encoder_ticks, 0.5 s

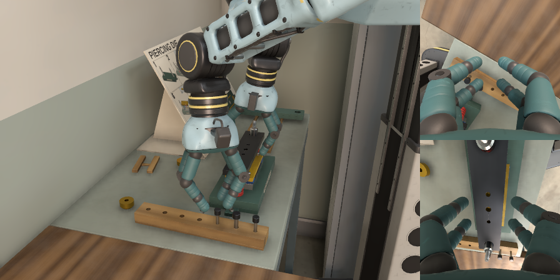R joints 61 -7 -99 88 -126 88 115, 311 122 925, 13 -4 -99, -95 27 -14, 57, tips 18 -37 131, 19 36 131, -19 36 131, -19 -37 131. L joints 87 70 -118 112 -110 72 62, 383 363 935, -5 20 -98, 97 24 0, 21, tips 19 19 131, 19 -18 131, -19 -18 131, -19 18 131. Torso joints 832. Base. Camera 376 906 1273, 2 -92 -40, -100 -2 -1
2738,1965,922,3048,611,3049,3359,57,18,-37,131,19,36,131,-19,36,131,-19,-37,131,3039,2846,703,3321,793,2872,2754,21,19,19,131,19,-18,131,-19,-18,131,-19,18,131,832,0,0,2048

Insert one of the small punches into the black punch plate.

2741,1990,984,3044,695,3051,3298,57,18,-37,131,19,37,131,-19,36,131,-19,-37,131,3039,2847,703,3322,793,2871,2753,21,19,18,131,19,-19,131,-19,-19,131,-19,19,131,832,0,0,2048
